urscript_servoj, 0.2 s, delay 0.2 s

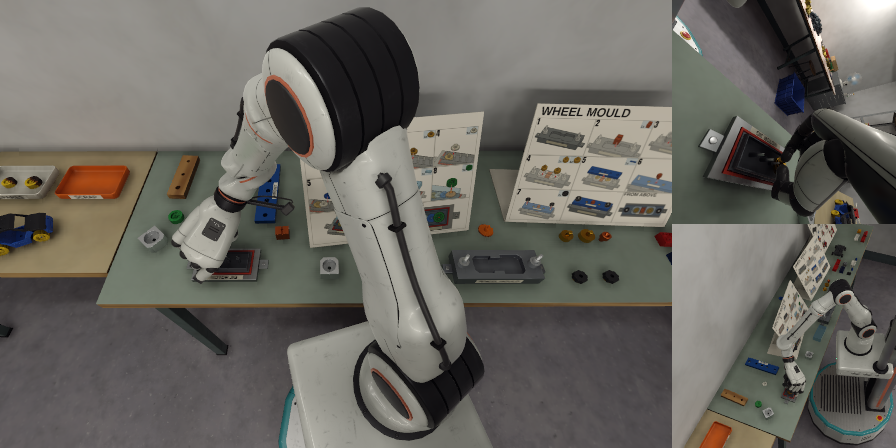R joints -22 25 119 -105 -63 21, 448 327 812, 31 36 -88, -81 58 -4, 0, tips 24 51 155, 26 80 156, 9 64 89, -14 61 79, -31 59 72. Torso joints 469. Camera 9 138 1523, 53 -16 -83, -28 -96 0
servoj([-0.3805, 0.4324, 2.0696, -1.8285, -1.0992, 0.3643])
rq_move(255)
set_thumb([0.024, 0.051, 0.155])
set_index([0.026, 0.080, 0.156])
set_middle([0.009, 0.064, 0.089])
set_ring([-0.014, 0.061, 0.079])
set_little([-0.031, 0.059, 0.072])
set_torso([0.469])

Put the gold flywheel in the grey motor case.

servoj([-0.3804, 0.4507, 2.0677, -1.8214, -1.0884, 0.3439])
set_thumb([0.025, 0.058, 0.152])
set_index([0.027, 0.074, 0.154])
set_little([-0.030, 0.059, 0.072])
